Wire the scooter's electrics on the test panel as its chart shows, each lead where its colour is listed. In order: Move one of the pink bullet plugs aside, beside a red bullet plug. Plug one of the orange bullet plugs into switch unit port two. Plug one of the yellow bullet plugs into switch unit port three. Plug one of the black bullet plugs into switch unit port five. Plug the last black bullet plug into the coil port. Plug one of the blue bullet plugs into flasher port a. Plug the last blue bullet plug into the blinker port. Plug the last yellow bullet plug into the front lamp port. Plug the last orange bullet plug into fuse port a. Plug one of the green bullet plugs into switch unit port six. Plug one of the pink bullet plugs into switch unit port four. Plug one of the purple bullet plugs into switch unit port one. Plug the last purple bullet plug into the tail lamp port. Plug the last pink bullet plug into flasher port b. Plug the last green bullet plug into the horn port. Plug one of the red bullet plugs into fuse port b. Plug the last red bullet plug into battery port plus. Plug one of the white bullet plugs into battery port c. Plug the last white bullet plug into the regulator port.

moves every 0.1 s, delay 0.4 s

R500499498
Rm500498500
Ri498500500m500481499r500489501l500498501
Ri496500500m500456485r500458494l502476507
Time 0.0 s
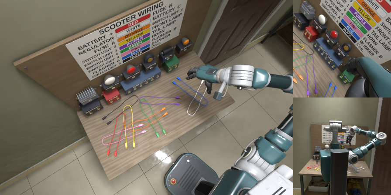C570 R563687337501600500425501566096t515488623i521606624m504606625r487607622l472604602e662653311

Ri495500500m502445462r502437467l506446496
Rm502459456r503449447l507439468
Ri498500500m502482469r502477457l505461455
Rl501489465
Rm500499494r500500496l500500486
Rm500500495r500500498l501500497
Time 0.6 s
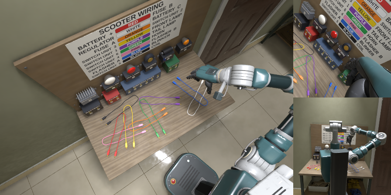C570 R563687337501600500425501566073t515488623i516605624m505548591r489543591l477550598e662653311

R500497499r500500498l501500498
R500491499r500500498e501494501
R500483498r500500498e501485501
R500475498r500500498l500500498e501479501
R500471498e501477500
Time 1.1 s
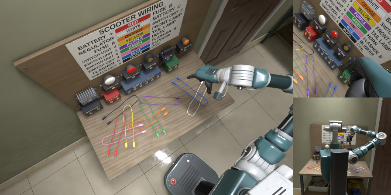C570 R563687337501600500425501566072t515488623i515605624m506543574r490539569l479538562e662653311

R500472498l500501499e501477500
R500475498r500501499e501479500
R500478498e501482501
R500479499e501482501
R500480498e502482501
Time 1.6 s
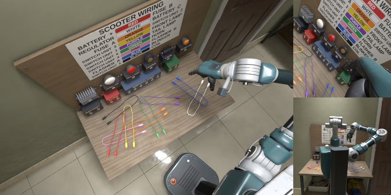C570 R563675337501600500425500566072t515488623i515605624m506543574r490539567l479539560e662642311

R500485498e503484502
R500492498
hold
hold
hold
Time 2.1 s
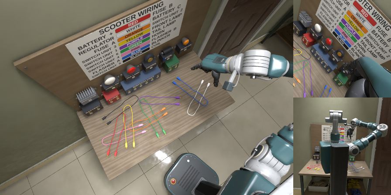C570 R563665337501600500425501566072t515488623i515605624m506543574r490540566l479539560e662632311

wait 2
B502504501
B504511503
B508520505
B511529507
B515537508
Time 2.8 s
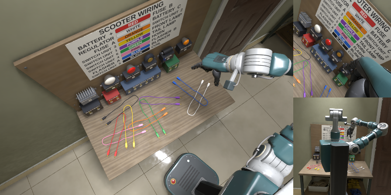C570 R563665337501600500425501566072t515488623i515605624m506543574r490540566l479539560e662631311

B518544510
B520550511
B522556513
B523561514
B525564515
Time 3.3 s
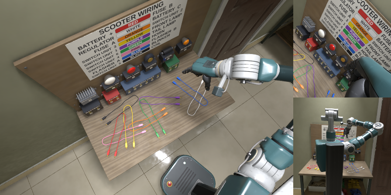C570 R548665330501600500423500564072t515488623i515605624m506543574r490540566l479539560e644630304

B526567516
B527569516
B527570516
B527570516
B527569516
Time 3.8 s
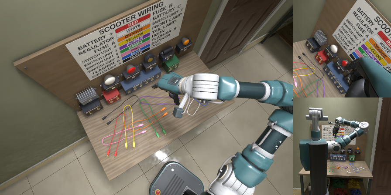C570 R510665310501600500420501560072t515488623i515605624m506543574r490540566l479539560e611630291

B526566515
B525563514
B523558514
B521553513
B518546511
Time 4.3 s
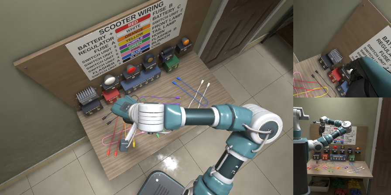C570 R475665288501600500417501556072t515488623i515605624m506543574r490540566l479539560e573631273

B515540509
B513532507
B510525506
B507516504
B503508502
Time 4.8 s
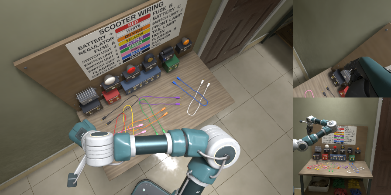C570 R445665269501600500415501552072t515488623i515605624m506543574r490540566l479539560e546631259

hold
hold
hold
hold
hold
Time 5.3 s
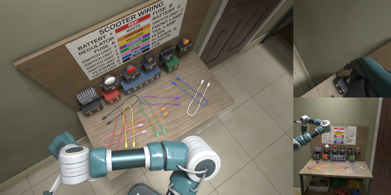C570 R435665262501600500414501551072t515488623i515605624m506543574r490540566l479539560e538631254

hold
hold
hold
hold
R499500498
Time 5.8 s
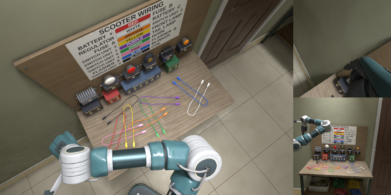C570 R435665262501600500414501551072t515488623i515605624m506543574r490540566l479539560e538631254

R498501497498500501500
R497502497496501503500
R496504497494501505500
R495506497493502506500
R493507496491502507500
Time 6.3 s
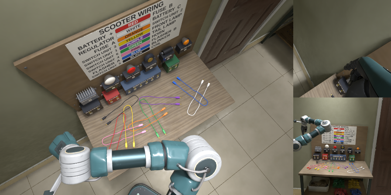C570 R435665261500600499414501551072t515488623i515605624m506543574r490540566l479539560e538631254

R491507495490503508500
R490508494487503509500e502524511
R489508494485504510500e503529512
R489508494483505511500e504532512
R489508494482505512500
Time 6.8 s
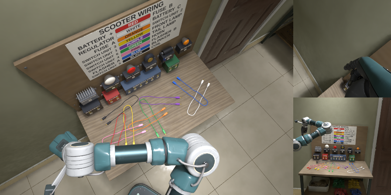C570 R431668260489598486416499554072t515488623i515605624m506543574r490540566l479539560e539637257

R488507494480506513500
R488507495477507514500
R489505497475508515500
R490504498473508515500
R491503500471509516500
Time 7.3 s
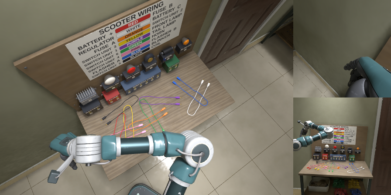C570 R424672256466583456422501562072t515488623i515605624m506543574r490540566l479539560e540651262

R493503502469510516500
R495502505467511516500e508555495
R498502509465511516500e508552491
R502502513463512517500e509553486
R506499517460512519500e508557482
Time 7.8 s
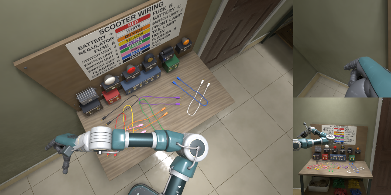C570 R418673256442546433430513570072t515488623i515605624m506543574r490540566l479539560e543673264

R511494521455512521500e508555477
R518484526445511525500e508555473
R527469530437507530500e506548473
R532457530436501532500
R532451527441495530500
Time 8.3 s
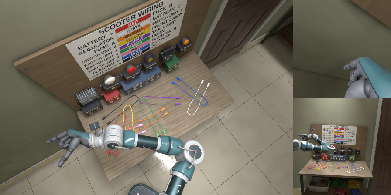C570 R419671264424477440436540566072t515488623i515605624m506543574r490540566l479539560e547699257

R530452522448490528500
R528456519452486526500
R525461516454483525500
R522466513456482524500
R520471510457480522500e493502503
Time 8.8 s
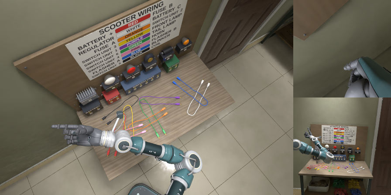C570 R434648282453412506413547514072t515488623i515606624m506543574r490540566l479539560e548713249

R517477507457478521500e493502503
R513482504457476520500e494501503
R508487499457475519500e495499504
R505490495458474517500e495499504
R502494489459473515500e497499503
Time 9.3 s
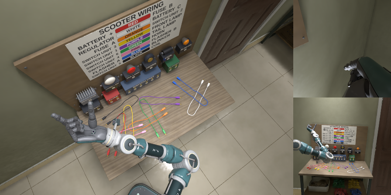C570 R447632292476432569409492459072t515488623i515606624m506543574r490540566l479539560e545713251

R499496484461472513500e496498503
R497497477462472511500e496498503
R496498472462472509500e496498504
R495500467463472507500e497497503
R496502464464472504500e497498503
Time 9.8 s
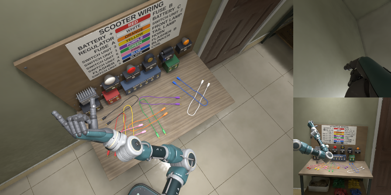C570 R447630289450482585442435452072t515488623i515606624m506543574r490540566l479539560e543712254

R498504464465473502500
R500507466465474500500
R503511474464476498500
R507519491461480495500
R513535523457487493500
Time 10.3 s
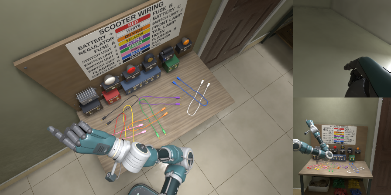C570 R445633272416522550466408483072t515488623i515606624m506543574r490540566l479539560e540711256

R519553555459496491500
R524567572466503490500
R526575572473508489500
R529581564476510489500
R532585553479509489500
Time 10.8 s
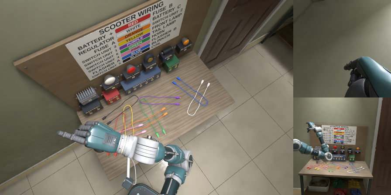C570 R449648276412546506458416533072t515488623i515606624m506543574r490540566l479539560e541717251

R535586543480508489500
R536584532481507489500
R537582523482507490500
R537578514484506491500
R535572506485505491500e505510481
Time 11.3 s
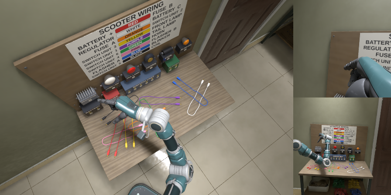C570 R465690307421562493452447570072t515488623i515606624m506543574r490540566l479539560e544728239

R533565500486503492500
R531559496487503494500
R529553493488503495500
R526545491490502495500
R522537491491501496500
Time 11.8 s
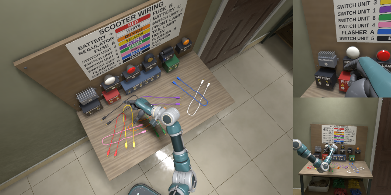C570 R485732313431569479453479586072t515488623i515606624m506543574r490540566l479539560e548734229

R518530492493501497500
R513523492495501497500
R509515494496501498500
R505509496
hold
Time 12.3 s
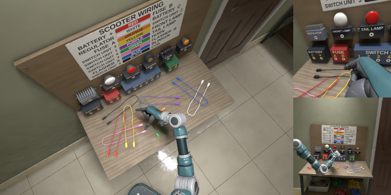C570 R498753309434569470456497590072t515488623i515606624m506543574r490540566l479539560e551736222

R500500498
hold
R500499499
R500501500t500502501i500498501
R499509499t500507501i500493501
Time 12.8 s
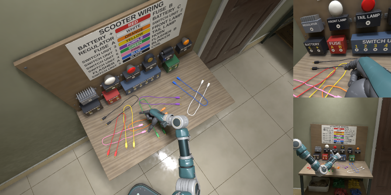C570 R500756307435569469456500590072t515488623i515606624m506543574r490540566l479539560e551736220

R499519499t500512501i500488501
R499528499t500514501i500488500
R500530499
R499521499i500492500
Rt500503498i500488500
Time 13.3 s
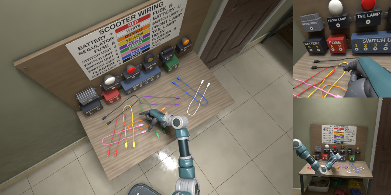C570 R500760307435569469456500590062t515493624i515597626m506543574r490540566l479539560e551737220

Rt500508499i500487500
R500500499t500511500i500489500
R500500499t500511500i500495500
Rt500506500i500499500
Rt500505500i500492499r500500499l500500499
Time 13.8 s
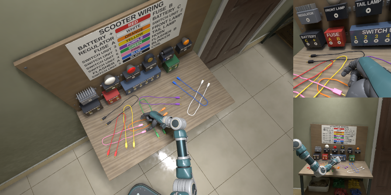C570 R500769307435569468456500590039t515507624i516579625m506543574r490540566l479539560e548739219

Rt500499500i500499500r500500499
Rt500504500i500499500r501500500
R497503499t500506499i500496499r500500499
R490515498500501499500t500503500i499497500r500500501l500500501
R485525498t500504500i499496500
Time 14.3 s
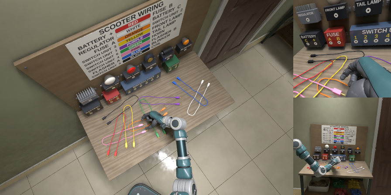C570 R500769307435569469456500590024t515518624i516571625m506543574r490540566l479539559e548739219

R487525498500501500500t500503501r500500501
R493518499t500504500i500496500
R497512499t500505500i500496500
R499507499t500505500i500496500
R500504499t499505500i500495500
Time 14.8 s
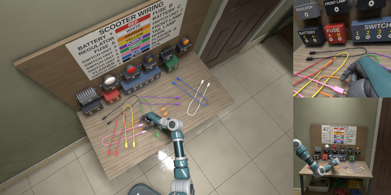C570 R495777307435570469457500590018t515523624i515568625m506543574r490540566l478539560e545741219

Rt499505500i500495500
Rt499505500i500495500
Rt499506500i500495500
Rt499506499i500495500
Rt499507499i501495500
